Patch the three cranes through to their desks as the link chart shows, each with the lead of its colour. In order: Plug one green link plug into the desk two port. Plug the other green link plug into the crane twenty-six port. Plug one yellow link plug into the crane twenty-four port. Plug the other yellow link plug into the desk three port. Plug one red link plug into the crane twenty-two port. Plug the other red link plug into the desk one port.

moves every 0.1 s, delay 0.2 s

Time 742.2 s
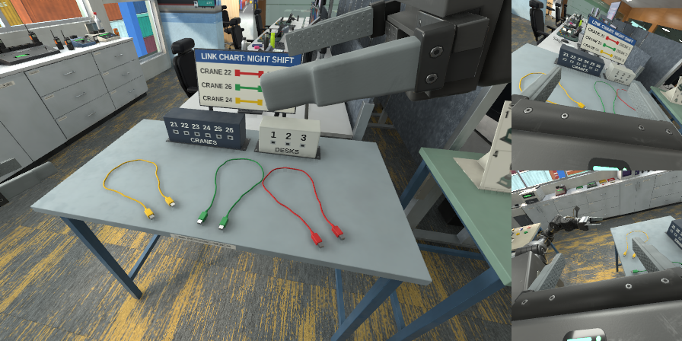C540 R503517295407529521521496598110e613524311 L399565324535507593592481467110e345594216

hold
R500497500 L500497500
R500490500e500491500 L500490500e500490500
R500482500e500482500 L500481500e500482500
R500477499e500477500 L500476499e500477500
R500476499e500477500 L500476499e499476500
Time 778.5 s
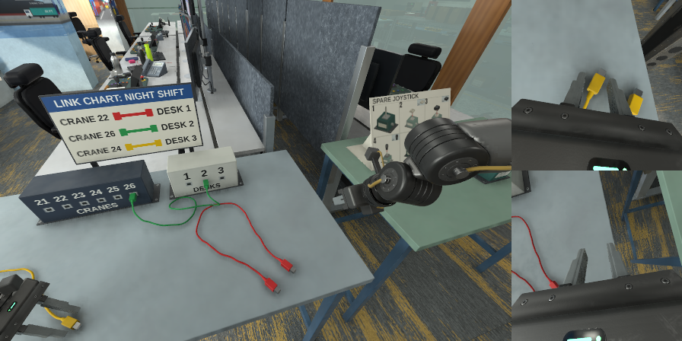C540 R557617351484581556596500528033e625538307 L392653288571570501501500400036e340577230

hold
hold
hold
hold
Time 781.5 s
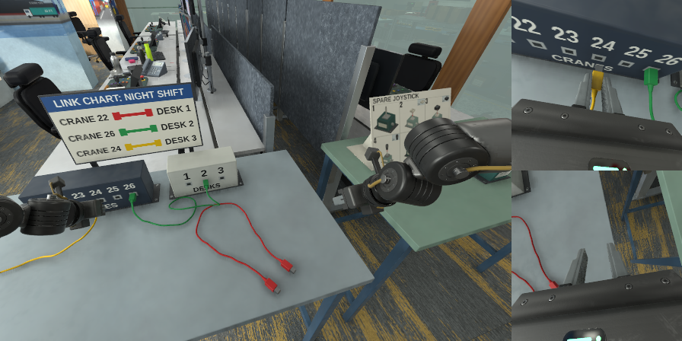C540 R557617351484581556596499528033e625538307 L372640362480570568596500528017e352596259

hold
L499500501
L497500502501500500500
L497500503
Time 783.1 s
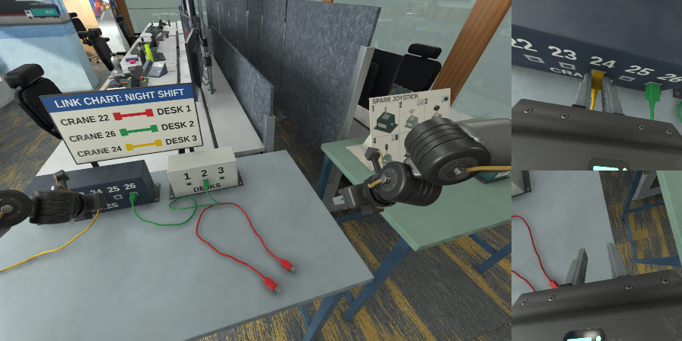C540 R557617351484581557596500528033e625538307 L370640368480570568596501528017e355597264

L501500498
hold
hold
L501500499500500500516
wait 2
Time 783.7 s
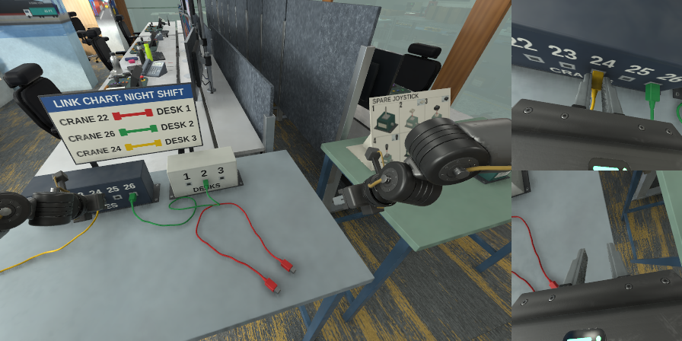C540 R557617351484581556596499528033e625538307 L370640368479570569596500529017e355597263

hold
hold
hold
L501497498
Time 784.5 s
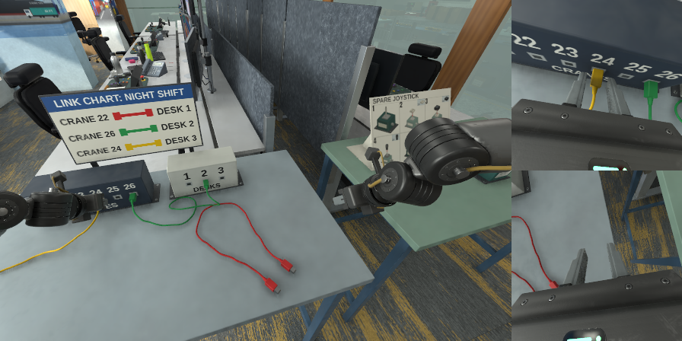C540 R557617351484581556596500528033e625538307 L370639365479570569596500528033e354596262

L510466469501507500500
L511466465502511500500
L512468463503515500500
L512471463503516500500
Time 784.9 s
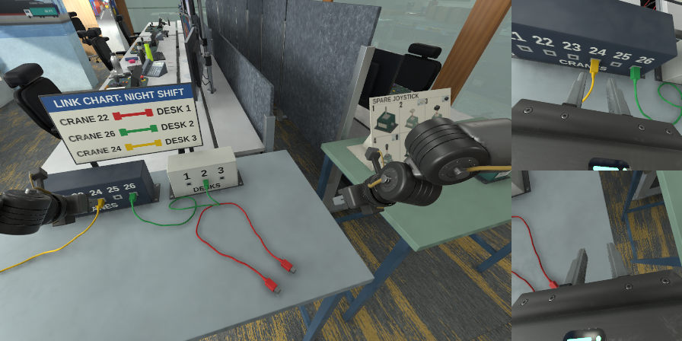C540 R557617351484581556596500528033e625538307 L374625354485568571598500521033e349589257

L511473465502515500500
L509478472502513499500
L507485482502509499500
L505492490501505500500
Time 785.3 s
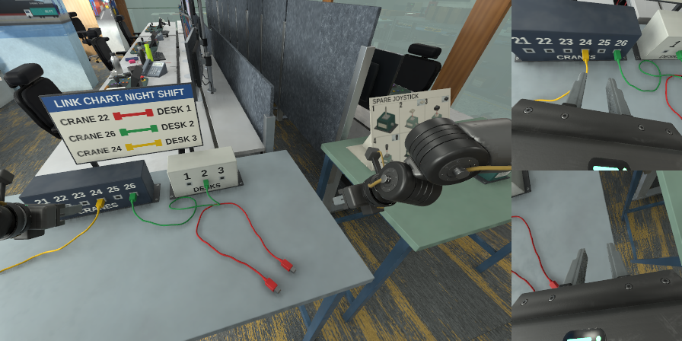C540 R557617351484581557596500528033e625538307 L379613339500565576600500499033e342577240

L502496496
hold
hold
hold
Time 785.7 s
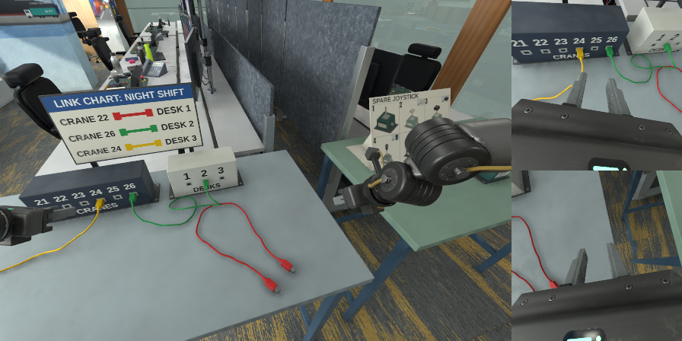C540 R557617351484581556596500527033e625538307 L381610335505564577600500493033e340571233

B500500497
B500500488
B500500475
L502500501500501500500 B500500463
R502501500 B500500451
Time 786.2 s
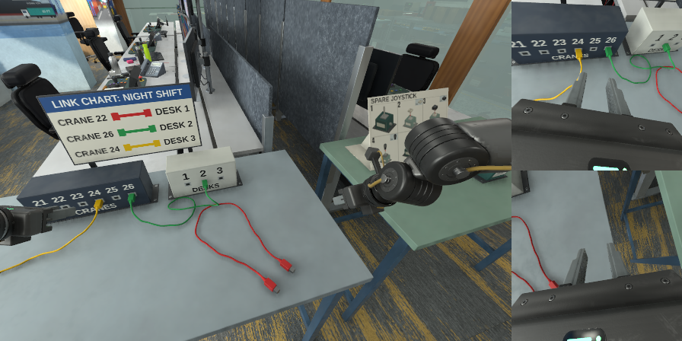C540 R557617351484581557596499528033e626538307 L381610335505564577600500493033e340571233

R502500499 L502499501 B500500441
R502500499 B500500434
B500500428
L500500500 B500500424
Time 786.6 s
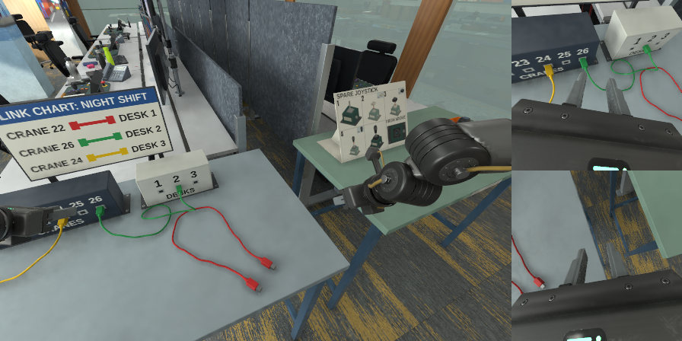C540 R558617351484581556596499527033e626538307 L381610335506564576600500492033e340571233

B500500423
B500500423
B500500426
B500500433
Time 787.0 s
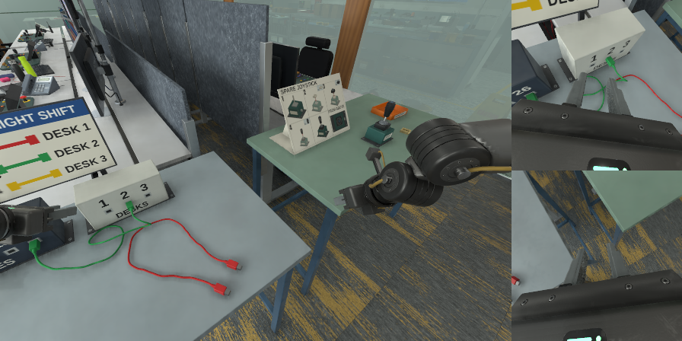C540 R558617351484581556596499528033e628538303 L381610336506564576600500492033e340571238

B500500441
B500500449
B500500460
R499500500 L499500499 B500500473
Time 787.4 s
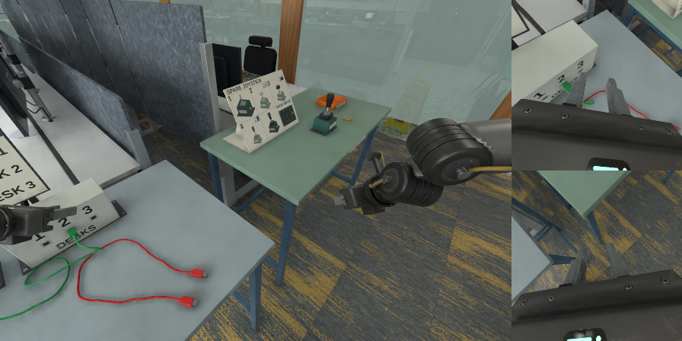C540 R558617351484581556596500528033e625538306 L381610336506564576600500492033e339571233

B500500486
R498499500 L498500498
R498499500
hold
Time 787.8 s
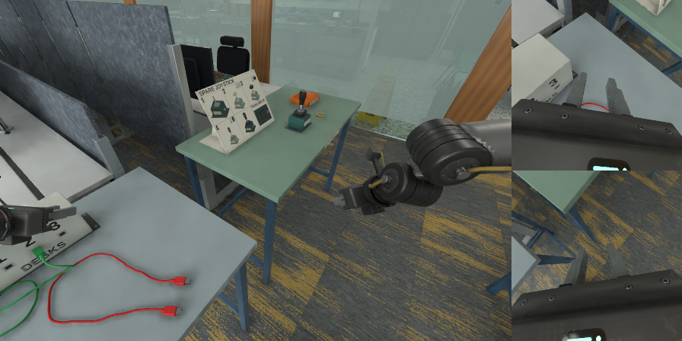C540 R557617351484581556596500528033e625538306 L381610335506564576600500492033e339571233

hold
hold
L507502502497502500500
L514505504494505501500
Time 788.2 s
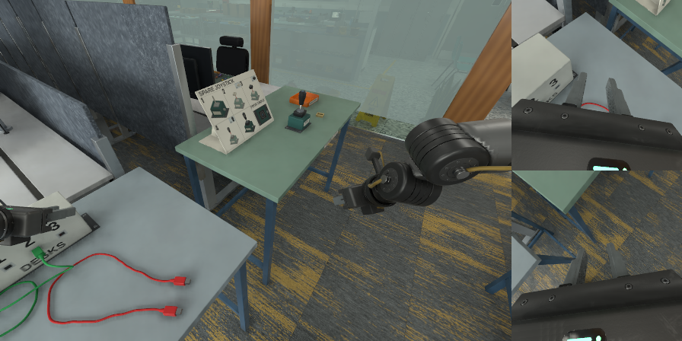C540 R557617351484581557596500527033e625538307 L381610335506564576600500492033e340570232

L527510508489509502500
L538514510484512503503e518515565
L547516513481516504500e522501572
L549515514481518506500e526489571
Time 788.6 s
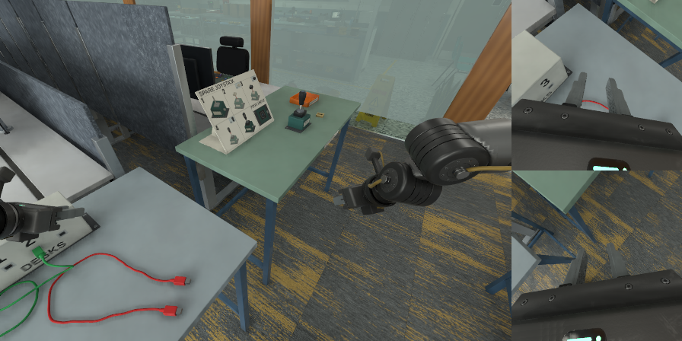C540 R557617351484581557596499527033e625538307 L387613337511571570599500485033e342577243

L550515513483519507500e529481566
L550515513485520507500e532478560
L548514513489522506500e532477551
L548514514493524504500e530479541
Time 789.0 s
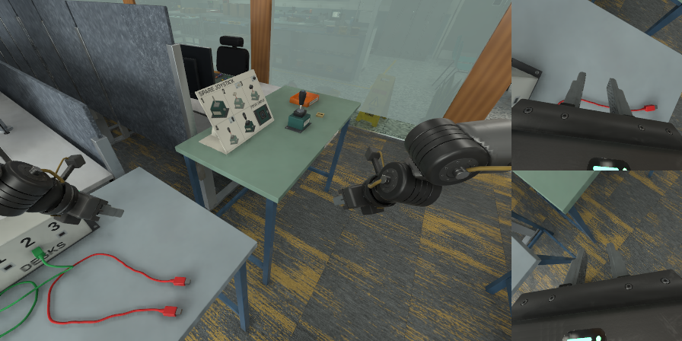C540 R557617351484581556596499527033e625538307 L410620343520589542590500457036e356571278

L548514514498526501500e526484531
L546512514502527498500e522487524
L540511512506526493500e511499511
L535509510508525488500e504512504
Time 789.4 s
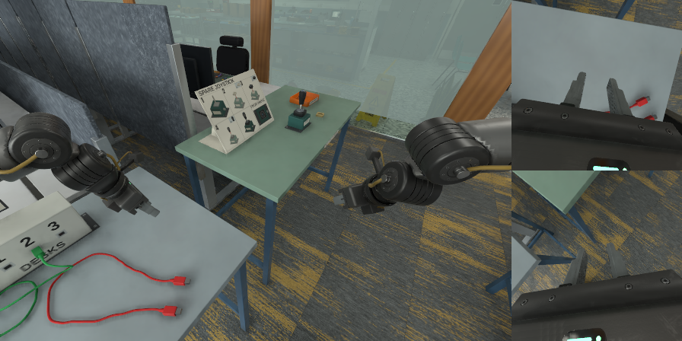C540 R557617351484581557596500527033e625538307 L428626349526593527572500431036e365565291

L530507508507524485500e501520499
L529506508507523484500
L530507507506523483500
L532508506504524483500
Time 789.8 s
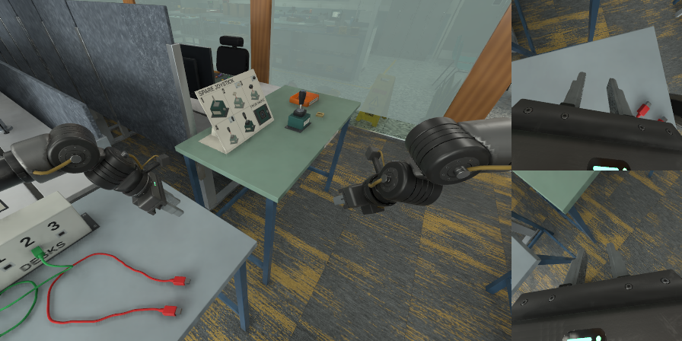C540 R557617351484581557596500528033e625538307 L443630354547586521542499409036e369567294

R501500500 L535510508502525486500
L539514509501527490500
L539517509500525495500
L538518509500523498500
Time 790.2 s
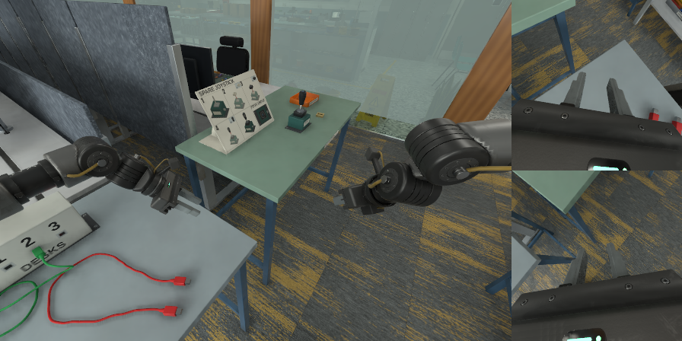C540 R557617351484581557596499527033e625538307 L457633357570571504506499400036e377574300

R500500500 L528513507500516500500
L517508505501510500500
L506504502
hold
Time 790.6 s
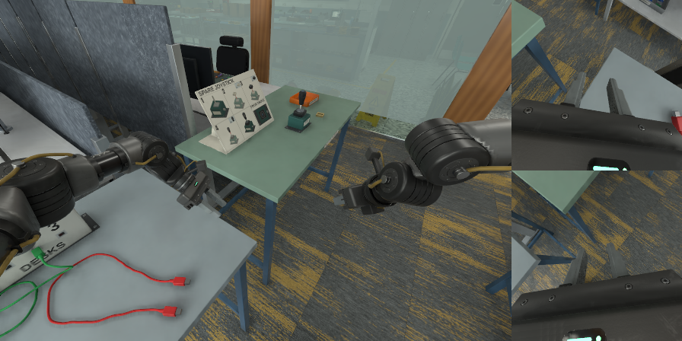C540 R557617351484581556596500527033e625538306 L472640360571568480474499404036e404572314

L499500500500500501500
R501500500
hold
L501499500500500500500
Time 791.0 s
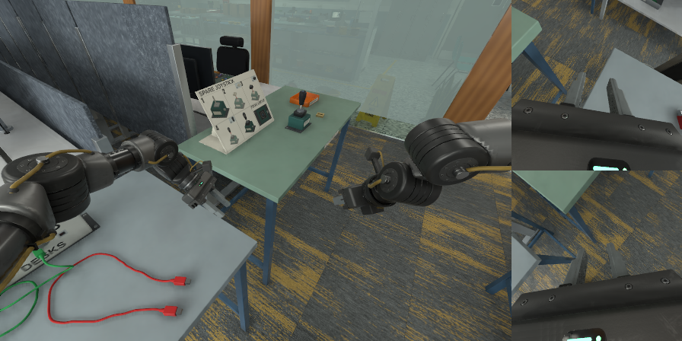C540 R557617351484581557596499528033e626538307 L474641361570568478470500405036e410571316

L505499498500502500500
L510500494500505500500
L521500488500509500500
R500500500 L529499483500513500497e524490506
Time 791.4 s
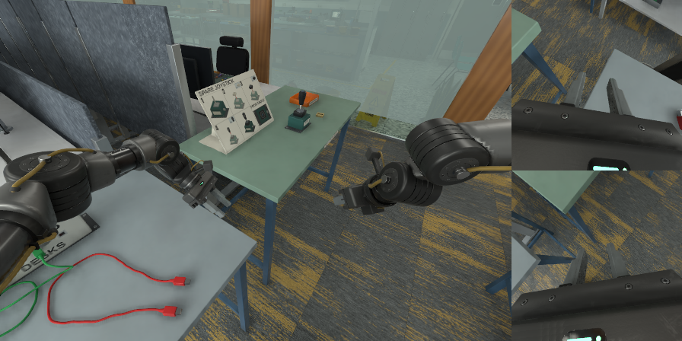C540 R557617351484581556596499528033e625538307 L475641361570568477469500405036e410571317

L534499481500515500500e530488506
L531499481500515500500e532490505
L523500485500511500500e525494504
L515500491500507500500
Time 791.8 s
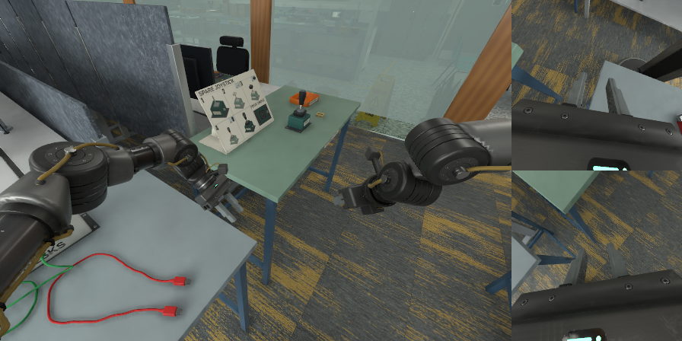C540 R557617351484581556596500527033e625538307 L486641355564568465453500412033e420568319

hold
L502500499500501500500
hold
hold
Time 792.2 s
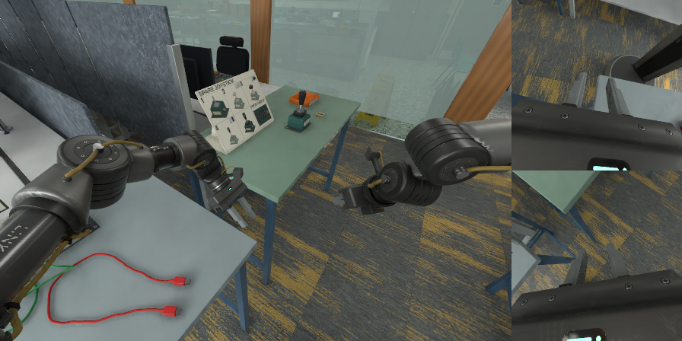C540 R557617351484581556596500528033e625538307 L493641350560568458442500418033e429566320

R494502499501498500500
R485505499502495501500
R471510500504491502500
R459514500506487502500
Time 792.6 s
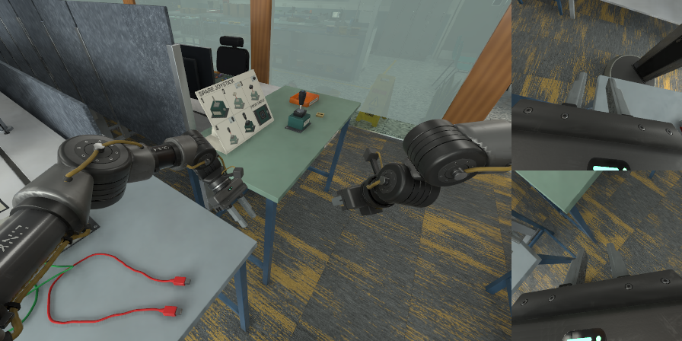C540 R555618351483580557596499530033e625538307 L493641351560568458442500418033e429566320

R452516499506484503500
R448517498507483504500e486530516
R447518497507483505500
R447517497507482505500
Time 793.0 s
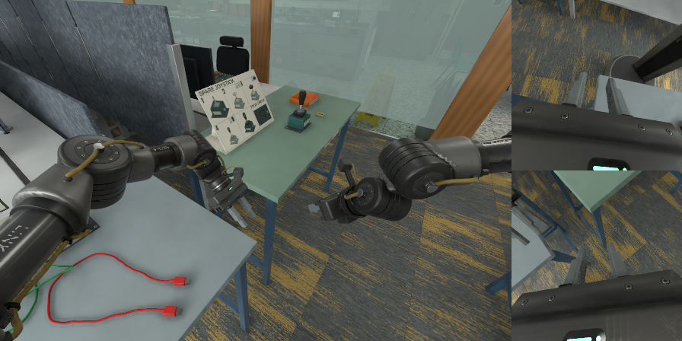C540 R535625350466574558586500550033e617549316 L493641350560568458442500418033e429566320

R447519498506482505500
R447521497506483506500e487546506
R451523497505484506500e486544504
R457522497505486505500e487539503
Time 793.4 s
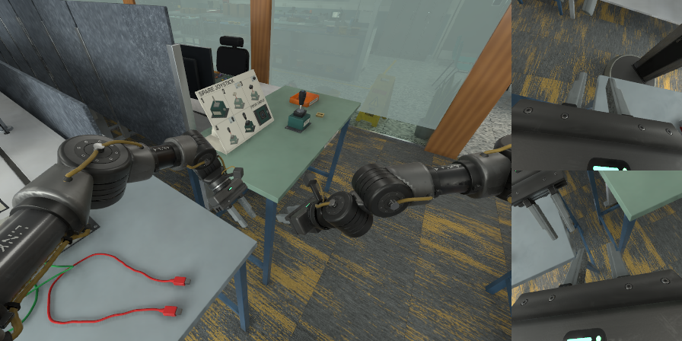C540 R515632350450567554573500568033e613562319 L493641351560568458442500418033e429566320

R469518498504489505500
R481511498502493503500
R491505499501497502500
hold
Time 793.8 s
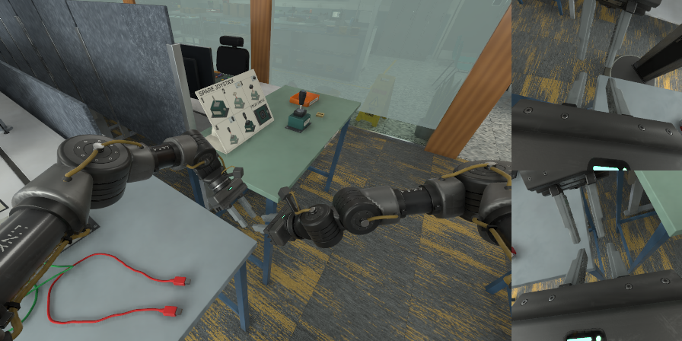C540 R499640348437561548560500580033e607578321 L493641350560568458442500418033e429566320

hold
hold
hold
B500500507
B500500521
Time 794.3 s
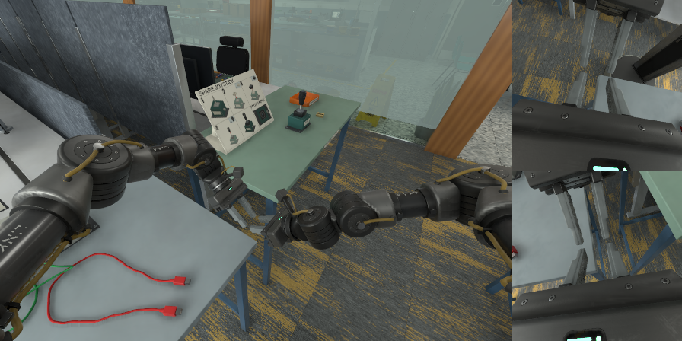C540 R498641348435560547559500581033e606580321 L493641351560568458442500418033e429566320

L498500500 B500500537
R497500500 B500500550
L496500500 B500500560
R498500499500499500500 B500500568
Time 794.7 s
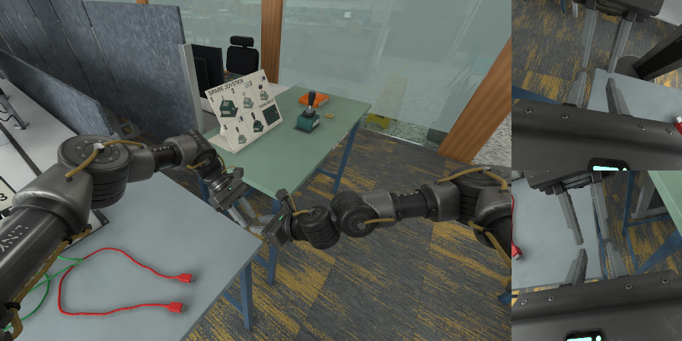C540 R498641348435560547559500581033e605581321 L493641350559568458442499418033e428566320

B500500572
B500500573
B500500571
B500500564
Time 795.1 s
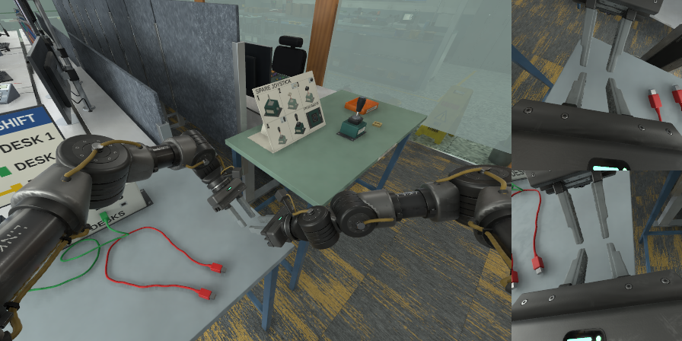C540 R497641348434560546558500581033e606581321 L493641350560568458442500418033e428566320

B500500555
B500500545
B500500530
R502500500 L502499500 B500500515
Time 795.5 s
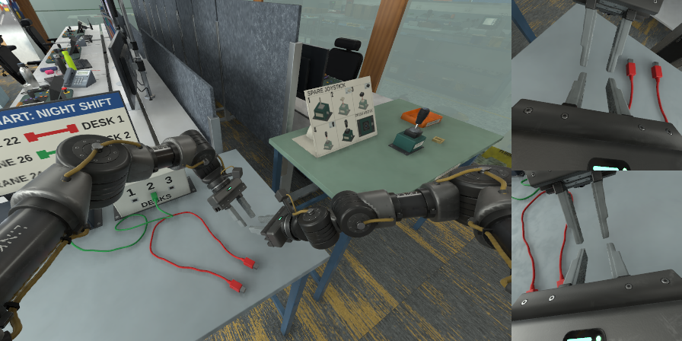C540 R498641348435560546558500581033e606581321 L493641350560568458442500418033e429566320

R503500500500501500500 L503500500
hold
R501500500500500500500
hold
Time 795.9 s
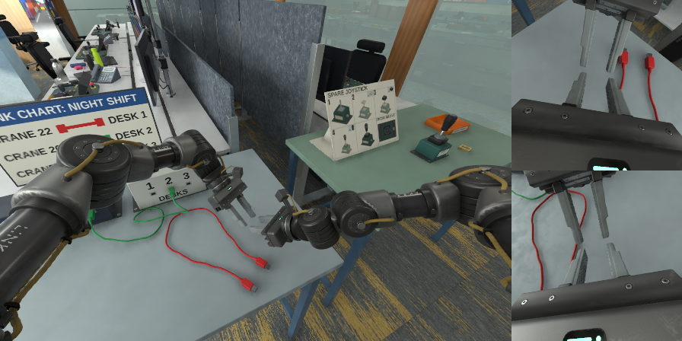C540 R498641348435560547558500581033e606581321 L493641351560568458442500418033e429566320

hold
hold
hold
R506497501500501500500 L495499495500499500500
